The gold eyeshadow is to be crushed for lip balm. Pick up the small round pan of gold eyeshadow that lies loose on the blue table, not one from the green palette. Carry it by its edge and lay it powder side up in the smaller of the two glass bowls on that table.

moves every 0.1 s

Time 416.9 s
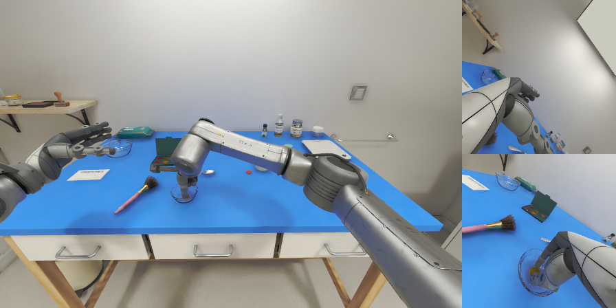C527 R463602378488599500485498599004t516536634i517565635m507547577r489543571e559560333 L425543358584494553553512416104t509510633i525388635m506387635r489387631e369615261

R501491498m499500502e498500500
R501484499t499496500i499504500m500500502e497497500
R501476499t499493500i500508500m500500502
R503468497501500502500t498490500i499510500
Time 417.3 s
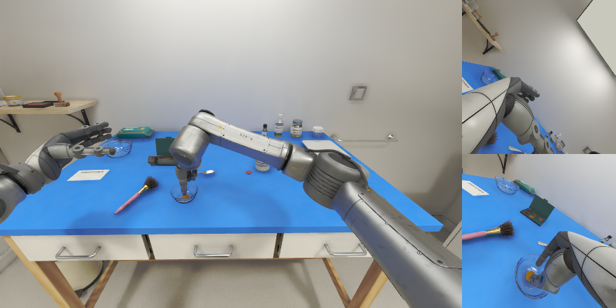C527 R463594378488599500485498599012t515531634i517571635m507547580r489543571e558558333 L425543358584494553553512416104t509510633i525388635m506387635r489387631e369615260

R505462494501500506500t498489500i500511500
R510463490501501510500t498489500i500511500
R514467485502501514500t499491500i500509500
R518474479502501515500
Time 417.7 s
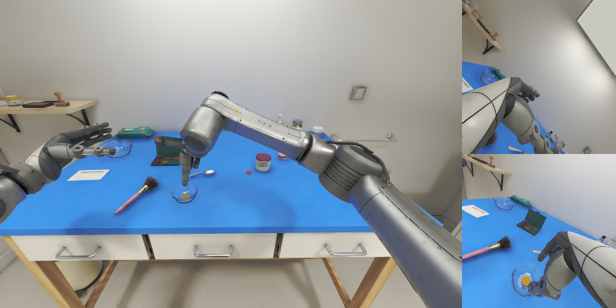C527 R467580373472596504487492599032t513518634i516584635m507547580r489543571e567553333 L425543358585494553553512416104t509510633i525388635m506387635r489387631e369615260

R521480474502501514500e534512496 Le500501501
R520486474501501511500
R515493479500501507500
R509497486500500504500
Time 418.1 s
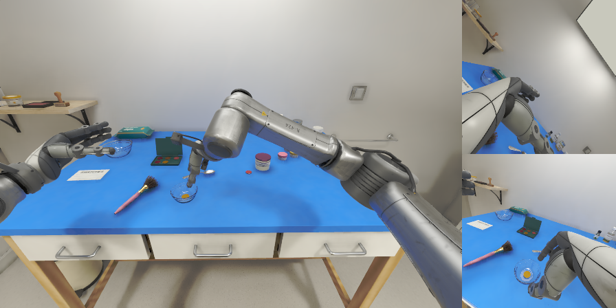C527 R473574364459591506490489599033t513517634i516585635m507547580r489543571e579557331 L424543358585494553553512416104t509510633i525388635m506387635r489387631e369615261

hold
hold
R501499499
hold
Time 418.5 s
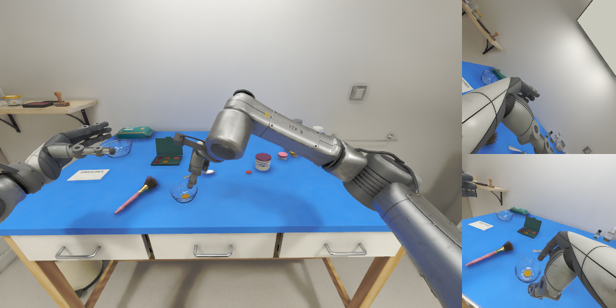C527 R473574363458591506489489599033t513517634i516585635m507547580r489543571e581557331 L424543359584494553553512416104t509510633i525388635m506387635r489387631e369615260

hold
hold
hold
hold
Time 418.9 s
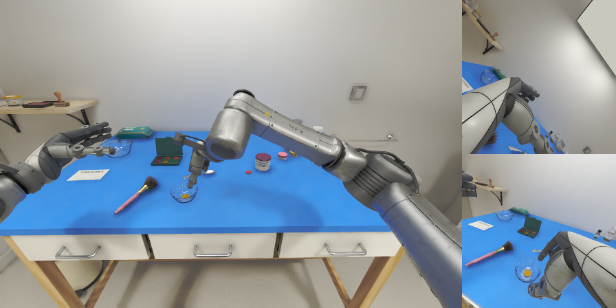C527 R473574363458591506489489599033t513517634i516585635m507547580r489543571e581557331 L425543359584494553553512416104t509510633i525388635m506387635r489387631e369615261

hold
hold
hold
hold
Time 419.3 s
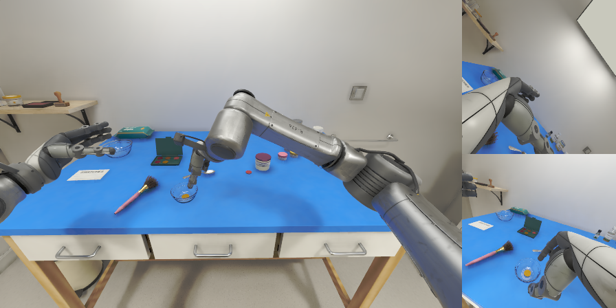C527 R473574363458591506489489599033t513517634i516585635m507547580r489543571e581557331 L425543359584494553553512416104t509510633i525388635m506387635r489387631e369615261

done
